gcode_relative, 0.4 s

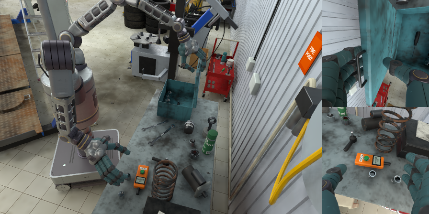R 357 -672 964, 76 -28 -58, -23 -96 16, 176, tips 0 -104 232, 37 101 235, 0 101 235, -37 101 235. L 958 -77 1234, 48 -20 -85, -78 34 -52, 49, tips 0 37 229, 37 -39 233, 0 -40 233, -37 -40 234. Camera 374 -1330 1961, 19 74 -65, 98 -19 7

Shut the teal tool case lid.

T1 G91 G1 X0.3 Y0.1 Z0.0 A0.0 B0.0 C0.0 S176.0
T2 G91 G1 X-83.7 Y36.0 Z-18.3 A-0.8 B-2.5 C-0.1 S53.7
T2 M100 (thumb) 0.0 13.7 4.9
T2 M100 (index) 0.0 -5.1 2.1
T2 M100 (middle) 0.0 -4.1 2.0
T2 M100 (ring) 0.0 -4.1 2.1
